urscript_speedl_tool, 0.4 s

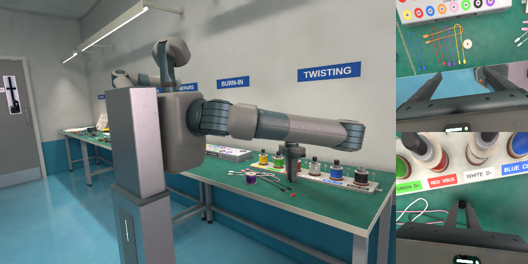R 441 436 1085, 0 100 0, 41 0 -91, 21. L -140 173 1500, 0 100 0, 68 0 -74, 128. Base. Camera 456, -1 16 99, 100 6 0

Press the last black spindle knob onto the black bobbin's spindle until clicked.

speedl(in_tool([0.025, 0.025, -0.190, 0.00, 0.00, 0.00]), a=5) # right
rq_move(254) # right
speedl(in_tool([0.000, 0.000, 0.000, 0.00, 0.00, 0.00]), a=5) # left
rq_move(0) # left
set_base([0.000, 0.000, 0.000])
